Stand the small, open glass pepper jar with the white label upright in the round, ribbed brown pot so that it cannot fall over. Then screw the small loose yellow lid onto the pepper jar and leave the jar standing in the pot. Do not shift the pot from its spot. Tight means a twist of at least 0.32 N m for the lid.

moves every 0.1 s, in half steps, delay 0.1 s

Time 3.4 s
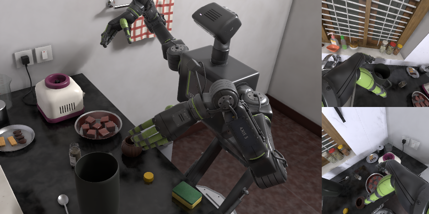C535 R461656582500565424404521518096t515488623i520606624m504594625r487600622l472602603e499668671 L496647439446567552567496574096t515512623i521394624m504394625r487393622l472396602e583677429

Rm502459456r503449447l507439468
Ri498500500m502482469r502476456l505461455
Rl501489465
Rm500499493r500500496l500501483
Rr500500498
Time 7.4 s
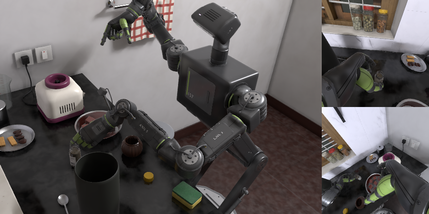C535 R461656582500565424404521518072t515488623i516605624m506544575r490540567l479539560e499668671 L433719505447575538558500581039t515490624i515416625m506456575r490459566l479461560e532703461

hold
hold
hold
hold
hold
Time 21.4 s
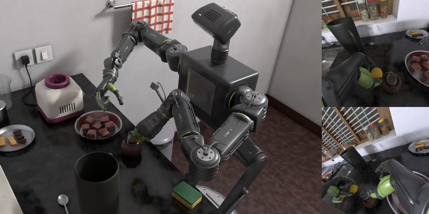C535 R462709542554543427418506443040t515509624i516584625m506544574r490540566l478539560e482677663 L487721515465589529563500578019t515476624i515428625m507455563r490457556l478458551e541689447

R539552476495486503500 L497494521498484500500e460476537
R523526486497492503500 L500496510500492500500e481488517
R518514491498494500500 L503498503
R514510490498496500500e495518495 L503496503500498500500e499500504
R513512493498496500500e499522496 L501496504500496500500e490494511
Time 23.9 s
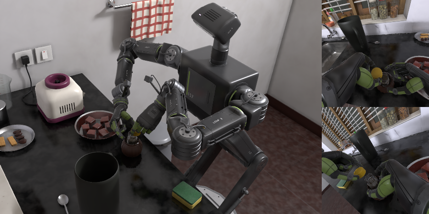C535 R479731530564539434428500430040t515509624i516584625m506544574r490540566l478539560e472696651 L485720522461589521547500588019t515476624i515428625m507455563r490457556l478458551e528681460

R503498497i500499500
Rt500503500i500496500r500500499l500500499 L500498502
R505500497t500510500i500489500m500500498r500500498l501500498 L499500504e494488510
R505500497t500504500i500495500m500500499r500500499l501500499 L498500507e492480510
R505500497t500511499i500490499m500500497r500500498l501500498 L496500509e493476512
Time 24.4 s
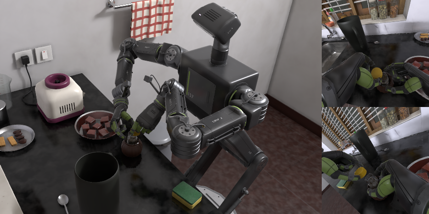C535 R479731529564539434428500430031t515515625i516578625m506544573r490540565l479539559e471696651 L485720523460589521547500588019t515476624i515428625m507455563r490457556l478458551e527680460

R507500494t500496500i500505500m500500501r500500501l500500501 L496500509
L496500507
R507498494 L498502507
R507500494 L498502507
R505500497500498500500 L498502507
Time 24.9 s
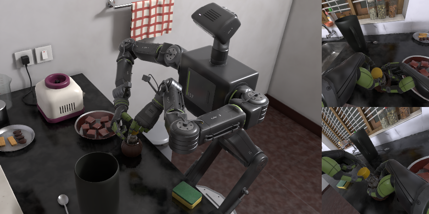C535 R480731528564539434428500430035t515512625i516581625m506544574r490540566l479539559e470696650 L483721525461589521547500588019t515476624i515428625m507455563r490457556l478458551e525677463

L498502507
R504498499 L498504507
L499506504
L500508502
L502508500
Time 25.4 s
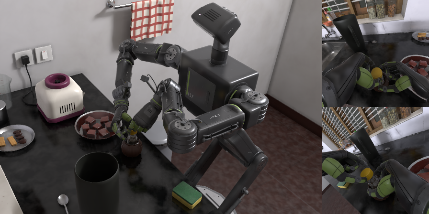C535 R480732528565539434429500430035t515512625i516581625m506544574r490540566l479539559e471697650 L482722527461589521547500588019t515476624i515428625m507455563r490457556l478458551e524678464

L504508499
L504508499
L502508500
L502510500
L504510499
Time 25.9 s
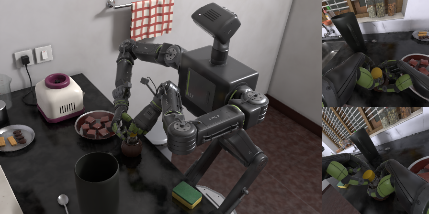C535 R480732528565539434429500430035t515512625i516581625m506544574r490540566l479539559e471697650 L482725527461589521547500588019t515476624i515428625m507455563r490457556l478458551e524680464

L504508499
L502506500
L502504500
L504504499
L502498500
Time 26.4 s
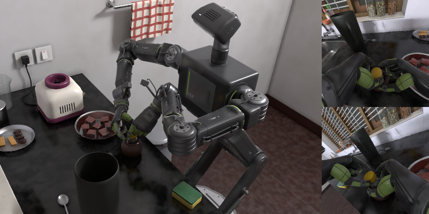C535 R480732528565539434429500430035t515512625i516581625m506544574r490540566l479539559e471697650 L482727526460589521547500588019t515476624i515428625m507455563r490457556l478458551e524681464

hold
hold
hold
hold
hold
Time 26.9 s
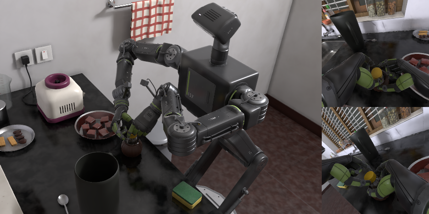C535 R480732528565539434429500430035t515512625i516581625m506544574r490540566l479539559e471697650 L482727526461589521547500588019t515476624i515428625m507455563r490457556l478458551e524681464

R505500495t500506500i500495500 L504500501t500481495i502518496
R507502494 Lt501480494i503519495
R505504495500502500500t500506500i500495500 Li503520495
R503504497t500501500i500499500
R504508499t500506499i500494499m500500499r500500499l500500499
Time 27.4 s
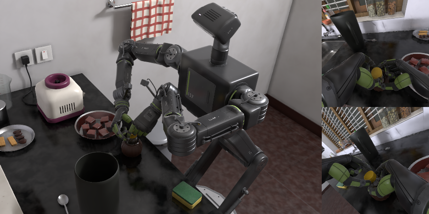C535 R480733527564539434428500430027t515518625i516576625m506544574r490540566l479539559e470697649 L482727527460589521547500588019t515476624i516428625m507455563r490457556l478458551e524681464

R504508499t500502500i500498500m500500501r500500501l501500500
R504504499t500507499i500493499m500500499r500500499l500500499
R504502499t500509498i500489498m500500497r500500497l500500497
Ri500490498l501500497
Rt500508499i501491499m500500497r500500497
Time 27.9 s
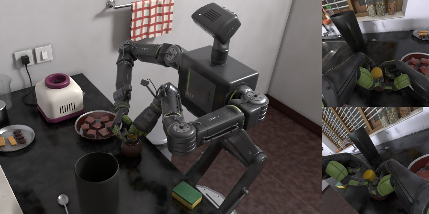C535 R480734527564539434428500430022t516522624i515573625m506544572r490540564l478539557e470698649 L482727527461589521547500588019t515476624i516428625m507455563r490457556l478458551e524681464

Ri501490499m500500497r500500497l501501498
Rt500514497i502484497m500500497l500500498
Rt501518496i502481496m500500497r500500497l500500498 L502500500500502500500
R504500499t501520495i502480495m501500497r500500497l500500498 L501500498500516500500
Rm501500497l500501498 L501500498500532500500
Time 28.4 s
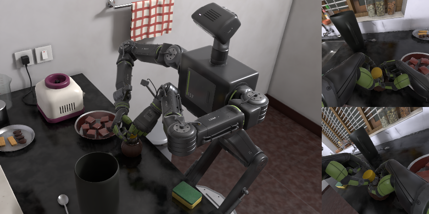C535 R480734527564539434428500430021t516522624i516572625m506544567r490540560l479539554e470698649 L482727527461589522549500587019t516475624i516428625m507455563r490457556l478458551e524681464

Rm500500497r500501498l500501498 L501502496500546500500
Rt500519495r500501498 L501502494500558500500e554486435
Ri502480495m500501498l500501499 L499502494500564500500
L497502495500566500500e565488439
Rm500501499r499501499l500501499 L497504495500566500500
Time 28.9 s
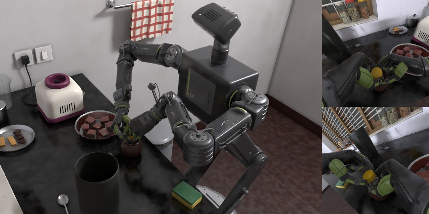C535 R480734527564539434428500431021t516522624i516572625m506544563r490541557l478541552e470698649 L482727526476590537584500554019t516476624i515428625m507455563r490457556l478458551e536678451

L497504497500566500500e554484458
L497504497502568500500
Rr500502499 L497504497502566500500
L497504497500560500500
L498504499500554500500e499452506
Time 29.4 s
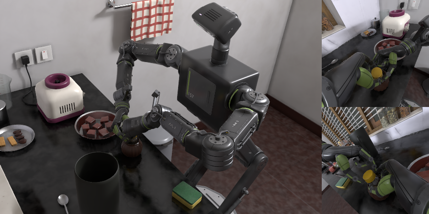C535 R480734527564539434428500431021t516522624i516572625m506545563r490542556l478542551e470698649 L482727526502590544600500497019t516476624i515428625m507455563r490457556l478458551e548672441

L498504499500550500500
L496504499500548500500t499480495e489522505
L496504501500550500500e486570501
L498504500500556498500
L498504500500562498500
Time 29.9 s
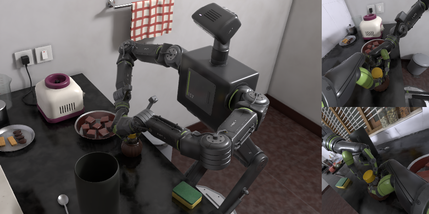C535 R480734527564539434428500431021t516522624i516572625m506545563r490543556l478542551e470698649 L481727526523590537585500448019t517477624i516429625m507455563r490457556l478458551e545676443

L499504502502566500500
L499504502502566500500
L500504502500554500500
L502504501500538500500
L502504501500526500500
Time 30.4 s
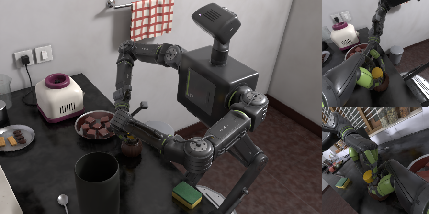C535 R480734527564539434428500431021t516522624i516572625m506545563r490543556l478542551e470698649 L481727526539590522549500413019t517476624i516429625m507455563r490457556l478458551e535686452

L502502501500522498500
L502502501498522499500
L502504501500524500500
L502504501500532500500t498480494i502518495
L502502501500544500500e462496548
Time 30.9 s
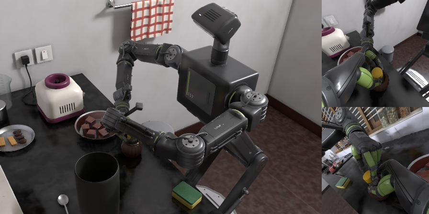C535 R480734527564539434428500431021t516522624i516572625m506545563r490543556l478542551e470698649 L481727526542589515532500405019t517476624i516429625m507455563r490457556l478458551e531687457

L500502502498538500500
L502502501
hold
L503502497500502500500
hold
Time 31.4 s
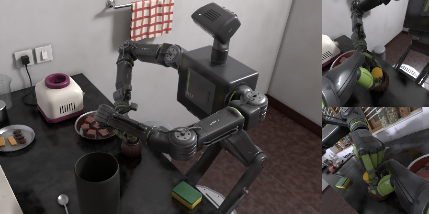C535 R480734527564539434428500431021t516522624i516572625m506545563r490543556l478542551e470698649 L481727526544590505512500401019t516476624i516429625m507455563r490457556l478458551e525686464

hold
Lt498481495i502517496
L502500500498498500500t499491499i501508499
L504500499498494500500t500501500i500499500
L504500499500488500500t500502500i500497500
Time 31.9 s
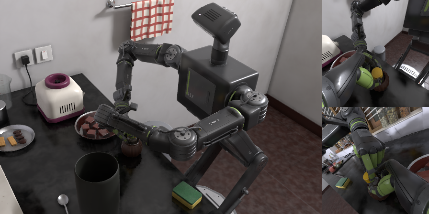C535 R480734527564539434428500431021t516522624i516572625m506545563r490543556l478542551e470698649 L480727526544590505513500401020t516477624i516429625m507455563r490457556l478458551e525686464

L503500497500474500500t500504500i500495500
L503500497500460500500t500506500i500494500m500501504r500502502l500501501
L503498497502446500500t499506500i499496500m500500506r500503504l501502505e541498449
L505496495502438500500t499504500m500500506r500502506l500501503
L507496494500434500500t499501500m500500506l501501506
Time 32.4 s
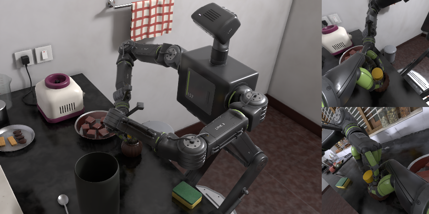C535 R480734527564539434428500430021t516522624i516572625m506545563r490543556l478542551e470698649 L480727526539589523551500414031t515485624i515422625m507456568r490460560l478460555e535686452

L505498495500432500500m500501505r500500502e554470450
L505498497500430500500m500501504r500500502
L505496497500432502500r500500502
L507496496500438502500r500500502l500501501
L507496496500444500500r500500502
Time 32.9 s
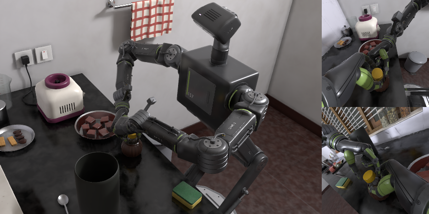C535 R480734527564539434428500430021t516522624i516572625m506545563r490543556l478542551e470698649 L481727526518590541591500459030t515485624i515422625m507457574r490460564l479461559e547673442

L508498498500448500500r500500502
L506498501500448500500
L506498499500444500500
L504498499500438502500
L506498499500434502500
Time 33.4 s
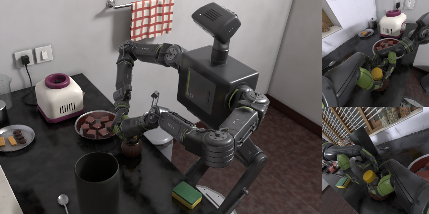C535 R480734527564539434428500430021t516522624i516572625m506545563r490543556l478542551e470698649 L481727526499590544600499503030t515485624i515422625m507457574r490460566l479461559e548670441

L506496501500432502500
L505496503500430502500e445516538
L505498505500430500500
Rt499519496 L507500504500432500500
L507500502500434500500e433512570
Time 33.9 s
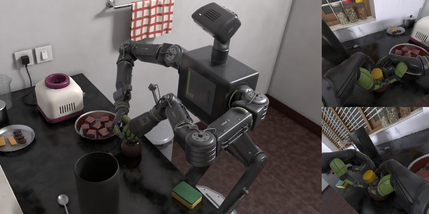C535 R480734527564539434428500430021t516522624i516572625m506545563r490543556l478542551e470698649 L481727526472589536579500561030t515485624i515422625m507457574r490460566l479461559e537677449

L507500502500436500500
L505498503498446499500
L505500503498458499500
L504500501500476498500
hold
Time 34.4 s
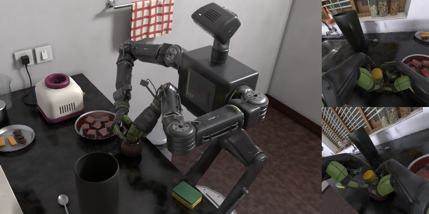C535 R480734527564539434428500430021t516522624i516572625m506545563r490543556l478542551e470698649 L482727526458589519541500591030t515485624i515422625m507457574r490460566l479461559e523682466

hold
hold
L504498501t500495500i500505500
L505498503
Lt500495500i500505500
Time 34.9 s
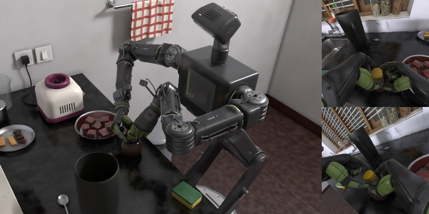C535 R480734527564539434428500430021t516522624i516572625m506545563r490543556l478542551e470698649 L482727526459589518541500591025t515481624i515425625m507457574r490460566l479461559e523682466

Lt500496500i500505500
Lt500496500i501500500
L504498499500502500500t500496500i500499500
L503498497500514500500t500499500i500499500
L501498496500530500500t500495499i500509499r500500499e521480468
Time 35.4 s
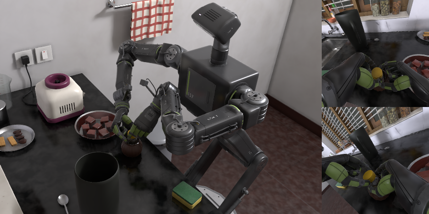C535 R480734527564539434428500430021t516522624i516572625m506545563r490543556l478542551e470698649 L482727527459589519543500591021t515477625i515425625m507457574r490460566l479461559e523682466

L499500494500546500500t501487497i502517497m500500497r500500497l501499498
L499500494500556500500t501480495i503521495
L501500494500560500500m500500497r500500497l501500497
L499500494500562500500t501479494i502520495m500500497r500500497l500500498e561486438
L497500495500564500500m500500497l500500498
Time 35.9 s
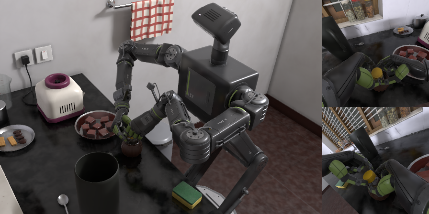C535 R480734527564539434428500430021t516522624i516572625m506545563r490543556l478542551e470698649 L482727526472589535579500562018t516477624i516429625m507457571r490460562l479461557e533678453

L497500497502564500500m500500497r500500497l500500498
L497500497502562500500e551484463
L497500497502562500500t500480495m500500497r500499497l500499498
L497500497500564498500
L498502499500562498500m500500497l500499498e508452500
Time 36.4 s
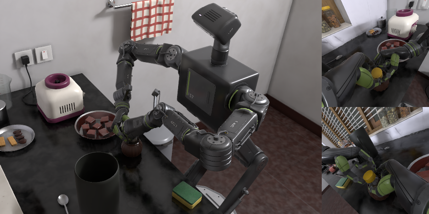C535 R480734527564539434428500431021t516522624i516572625m506545563r490543556l478542551e470698649 L482727526500590544600500502018t516477624i514429625m507457566r490459558l479460553e548671441

L496500499502556500500t500479494m500499498r499499498l500499498e495448512
L496500499502550500500
L496500499500548500500e490540500
L496502501500554498500t500480495m500499499r500498499l500499499e485588499
L498502500501552498500
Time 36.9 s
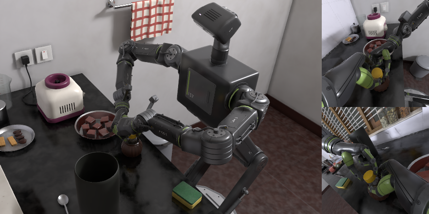C535 R480734527564539434428500431021t516522624i516572625m506545563r490543556l478542551e470698649 L481727526518590540591500459019t516477624i514429625m507456564r490459556l478459551e547668442

L500500500501536498500
L502500501500520500500
L504500501500512500500
L502500500501510498500
L502500500501512498500t499479494
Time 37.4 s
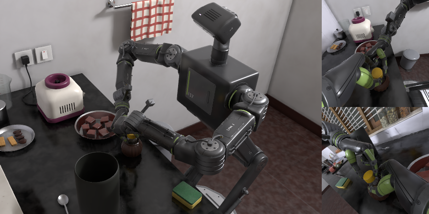C535 R480734527564539434428500431021t516522624i516572625m506545563r490543556l478542551e470698649 L481727526528589535578500438019t516477624i514430625m507455563r490457556l478458551e544680444

L502500501500514498500
L500500502500522500500
L500500502500524500500
hold
Lt498480495
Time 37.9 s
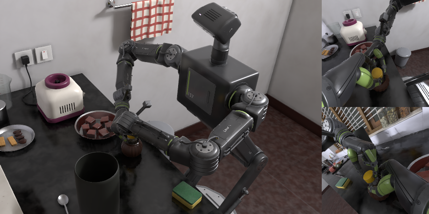C535 R480734527564539433428500431021t516522624i516572625m506545563r490543556l478542551e470698649 L480727526533589530567500426019t517477624i514430625m507455563r490457556l478458551e540684447

hold
hold
Rt499526492i503473491 L502500500500504500500t498472491i504526492
Rt499529490i503470489 L500500502500512500500t499468489i505529490
Rt499530490i504469489 L500500502500518498500i505530489
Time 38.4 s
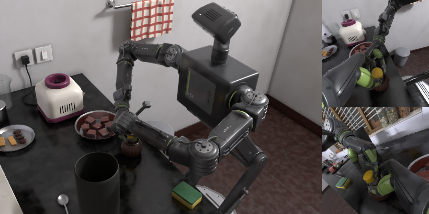C535 R480734527564539433428500431021t516522624i516572625m506545563r490543556l478542551e470698649 L480727526534589530566500425019t517477624i514430625m507455563r490457556l478458551e540684447

L500500502500520498500
L500500502500520500500
L500500502500518500500
L502500500500516500500
L502500500500516500500t496468489e487498513
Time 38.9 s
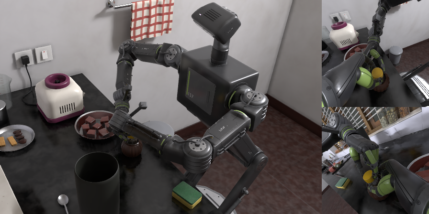C535 R480734528564539433428500431021t517523624i518571625m506545563r490543556l478542551e470698649 L480727526539589524552500414019t518477625i514430625m507455563r490457556l478458551e535686452

L502500500500514500500
L502500500498510500500
hold
R504498499500500500500 L502498500500498500500
Lt494469489
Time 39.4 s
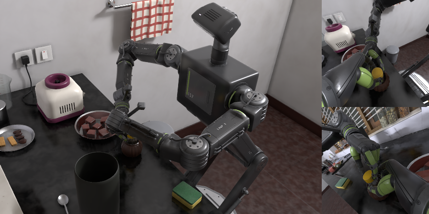C535 R480734528564539433427500431021t517522624i518571625m506545563r490543556l478542551e470698649 L480727526540589521547500411019t518477625i514430625m507455563r490457556l478458551e533685453

Lt494468488
hold
hold
L502498500500504500500
L502498500500510500500t494469489
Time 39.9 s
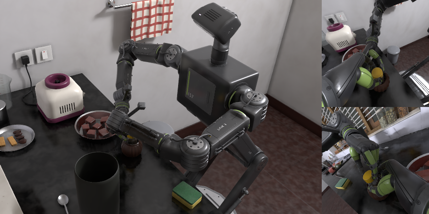C535 R480734528563538433427500432021t517522624i518571625m506545563r490543556l478542551e470698649 L480727526540589522548500412019t517476624i514430625m507455563r490457556l478458551e534685453

L500498502500514500500
L500498502500514500500
R505498497 L502498501500512500500
L502498501500512502500
L502498500500510502500
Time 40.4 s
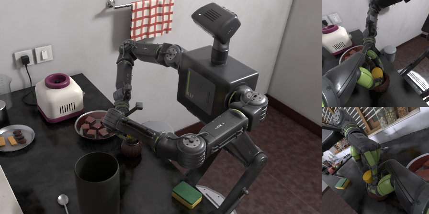C535 R479734528563538433427500432021t517522625i518571625m506545563r490543556l478542551e470698650 L480727527542589518540500408019t518476625i514430625m507455563r490457556l478458551e531686456

hold
hold
Rt499525493i501476493 L502498500500490500500t498476492i505525492
Rt499510498i500491498 L501496498500476500500t497490498i502510498
R507494496t500499500i500501500 L503496497502470500500t500501500i500499500
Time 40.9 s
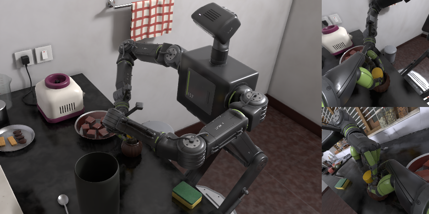C535 R479734528563538432427500432021t518522625i518571625m506545563r490543556l478542551e470698650 L480727527541589519543500410019t518477625i515430625m507455563r490457556l478458551e531686456

R507492496t500497500i501503500 L503496497502470500500t500503500i499497500e524488473
R507490496t500495500i501504500 L503496497500474500500t500504500i499495500
R504490499t499483499i499516500m500499505r500499502l500499501 L504494499500480500500t499515499i500484500m500501505r500501502l500501501
R497490505500502502500t498486499i498514500m500498507r500498506l501498505 L504478499500488500500t498516499m500502507r500502506l501503503
R491490513500506500500t498491500i497508500m500498508r500498504l500499504 L501460498t498511500i501490500m500502508r500502505l500501504
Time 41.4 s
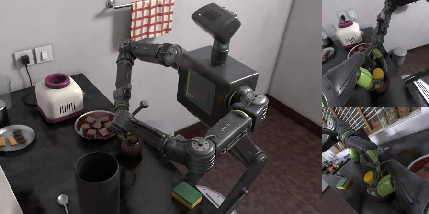C535 R480733528564539433427500431037t517511624i518583626m506544565r490542557l478541551e470697650 L480726527536589529563500422035t517487624i514418625m507456565r490458557l478458551e537684449

R485488522500510500500m500500506r500497504l500499503 L495438495t499503500i501498500m500500506r500503504l501501503
R477484530500514500500m500501504r500499505l501498503 L489428490m500499504r500501505l500500502
R470476538500518500500l501498503 L482430486l501501505
R465470541500520500500m500500502 L479444482m500500502
R470470538500518500500t500501500m500500501r500500502l500500501 L482460484r500500502l501501503e488476509
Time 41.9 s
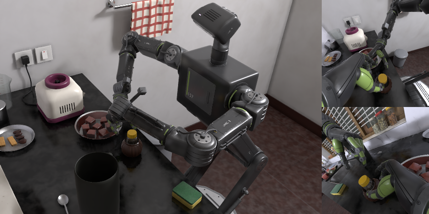C535 R472729535554539426419500441044t515506625i515587625m506544573r490540565l479538558e474689656 L476710524535589529563500423044t516494624i515413625m507456573r490460565l479461557e537677450

R478474528498512500500r500500501l500501501 L489474488r500500501l500500501
R486480518498508500500 L497486495
R490484511l500501501
R497492505500502500500 L502498500
hold
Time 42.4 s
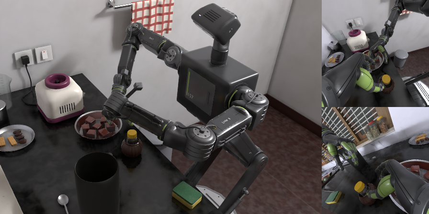C535 R467724542547538421414500449043t515507625i515587625m506544574r490540566l478539559e479679661 L474706522535589529563500423044t516494624i515413625m507457574r490460566l479461559e535673451

hold
hold
hold
hold
L504498499
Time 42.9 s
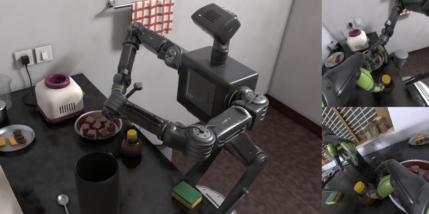C535 R466724542547538421414500449043t515507625i515587625m506544574r490540566l478539559e479679661 L473706522535589529563500423044t516494624i515413625m507457574r490460566l479461559e535673451

hold
hold
L504498499
hold
hold
